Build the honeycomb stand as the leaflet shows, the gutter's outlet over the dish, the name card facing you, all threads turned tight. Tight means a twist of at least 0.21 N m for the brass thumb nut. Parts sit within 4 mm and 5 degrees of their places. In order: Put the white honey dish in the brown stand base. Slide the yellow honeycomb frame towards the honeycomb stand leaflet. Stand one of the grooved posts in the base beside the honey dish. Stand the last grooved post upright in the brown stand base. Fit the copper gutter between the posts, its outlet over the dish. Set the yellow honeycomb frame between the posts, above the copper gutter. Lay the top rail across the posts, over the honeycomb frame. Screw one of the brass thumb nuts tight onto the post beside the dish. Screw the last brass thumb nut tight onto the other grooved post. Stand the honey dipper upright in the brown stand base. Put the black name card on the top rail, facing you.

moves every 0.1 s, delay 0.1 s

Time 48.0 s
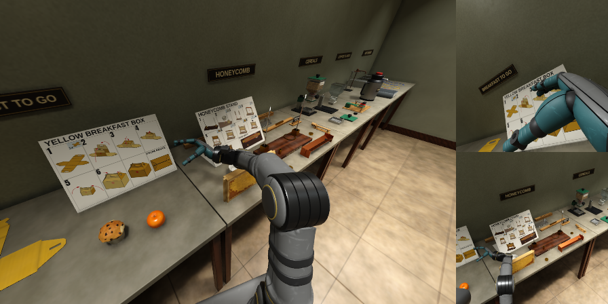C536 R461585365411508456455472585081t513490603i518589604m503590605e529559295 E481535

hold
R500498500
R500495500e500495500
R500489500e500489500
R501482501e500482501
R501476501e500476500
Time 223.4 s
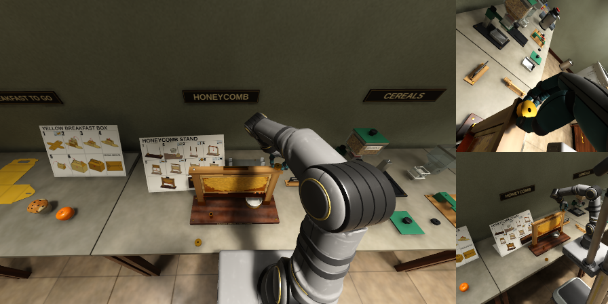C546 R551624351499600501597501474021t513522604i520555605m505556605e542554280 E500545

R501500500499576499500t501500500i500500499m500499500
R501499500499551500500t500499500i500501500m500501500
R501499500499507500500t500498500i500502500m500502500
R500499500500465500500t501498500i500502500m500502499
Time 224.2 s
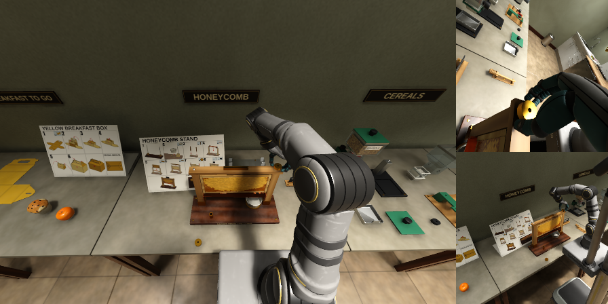C546 R551624351499600500593501463033t513516604i520562605m505562605e542557287 E500545

R500499500500424499500
R500500499500424499500m501501500
R500500500500424500500
R500500500500427500500
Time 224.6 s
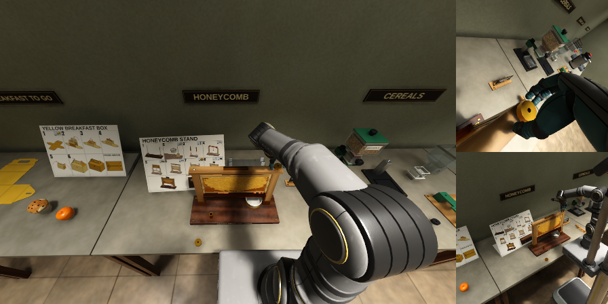C546 R551625351499600499590501543039t512513604i520565605m505565605e540551267 E500545

R500499501501431500500
R501498501502436500500
R502498502502439500500
R502498502502442500500
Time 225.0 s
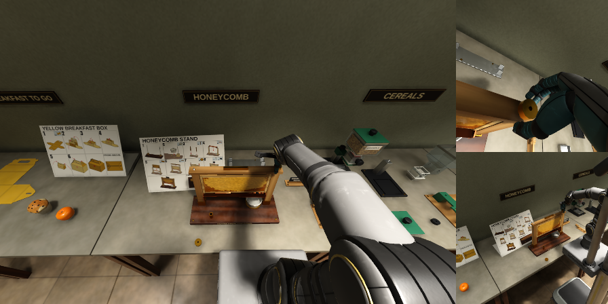C546 R550625351499600498537502593039t512513604i520565605m506565605e540551254 E500545

R502499502502442499500
R502500502501441500500
R502500501501439500500
R501499502501434501500
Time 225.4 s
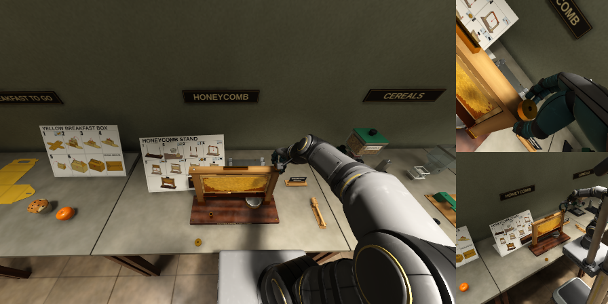C546 R551625351500600498476502597039t512513604i520565605m506565605e547551254 E500545

R501498503502429501500
R500497503503426501500
R500498503503424501500
R500499502502424502500
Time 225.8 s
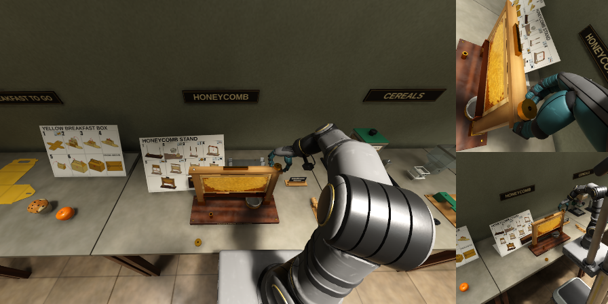C546 R551624351501600499416502554039t512513604i520565605m506565605e543552271 E500545

R500500500500424502500t500503500i500498500m500497500
R500501500499424502500t500508500i500492500m500495500
R500501499499426501500t500505500i500495500m500495500
R500500499499445501500t500505500i500495500m500495500
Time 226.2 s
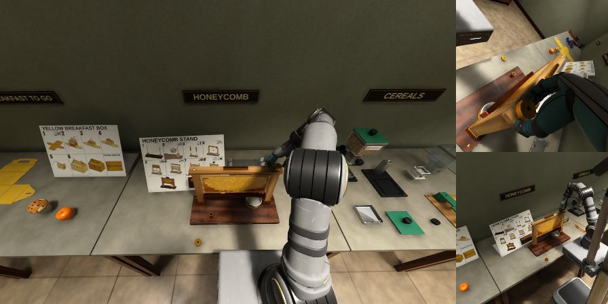C546 R551624352501600500403501475031t512517604i520561605m506562605e539560292 E500545

R500499500499467501500t500504500i500495500m500495500
R501499500m500495500
Rt500499500i499499500m500499500
Rt501512497i499494498m499494497
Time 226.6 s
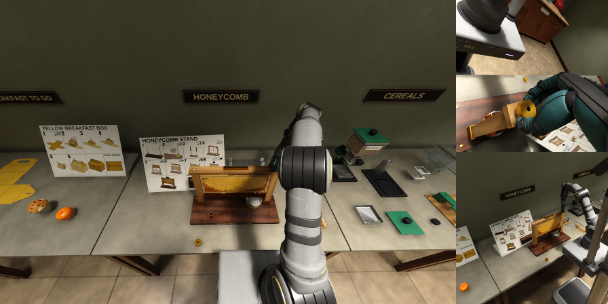C546 R551624351500600500420500440025t513520605i521558606m506558606e539565299 E500545

Rt502524492i498488496m499488495
R501500500500501500500t503527490i498486495m499486494
R501500500500507500500t502524491i498487496m500487495
R501500500500515500500i498487496m500486494
R501500500500532500500t502522492m500487495
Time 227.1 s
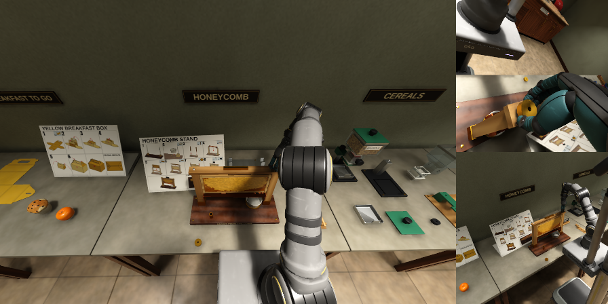C546 R551624351500600500418500443021t513523604i520557605m505557605e539565299 E500545

R501500500500550500500t502520493i498489497m499488495
R501500500500564500500t502517495i498490498m499490497
R501500500500571500500t502516495i498491498
R501500501500573500500t502515496
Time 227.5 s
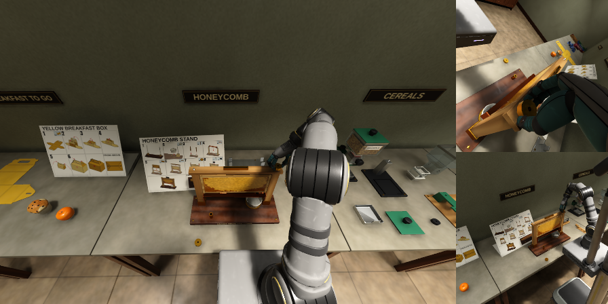C546 R551625351501600500400501491022t512523604i520557605m505557605e540560293 E500545

R501500501500574500500t501513496i499491498m500491497
R501500500500574501500t501512497i499492498m500492497
R501501500500573500500t500512497i499493498m500493498
R501501500501570500500t500511497
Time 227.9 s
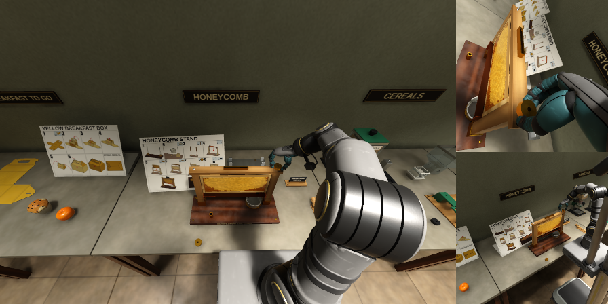C546 R551625351501600499424501565022t513522604i521557605m505557605e543552272 E500545

R501500501501567500500t501512497
R501499501502563500500t502513497i499492498m500491497
R501499501502560500500t502515496i498491498m500490497
R501500501502558499500t502516495i498490497m500489496
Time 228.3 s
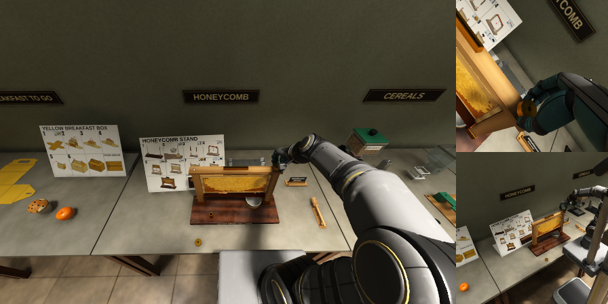C546 R551625351499600498487502599022t512523604i521557605m505558605e547551254 E500545

R501500501501558499500m500490496
R501500501501559499500t501515496
R502500501500563499500
R502500501500567499500
